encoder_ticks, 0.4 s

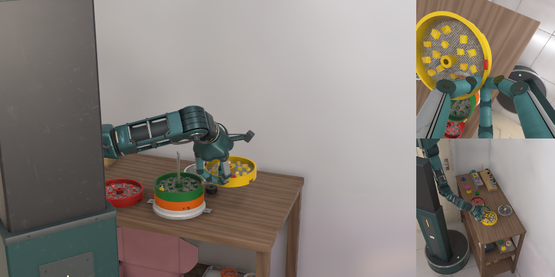R joints 119 15 90 50 -76 118, -33 -453 140, 16 -26 -95, -53 79 -31, 2, tips 0 -14 153, 6 3 151, -6 3 150. Torso joints 840. Base. Camera -1288 316 830, 80 -47 -37, -50 -86 0
3403,2219,3071,2623,1187,3385,2,0,-14,153,6,3,151,-6,3,150,840,0,0,2048

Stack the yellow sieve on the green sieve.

3387,2247,3211,2673,954,3430,0,0,1,145,-7,-4,142,5,-3,143,840,0,0,2048
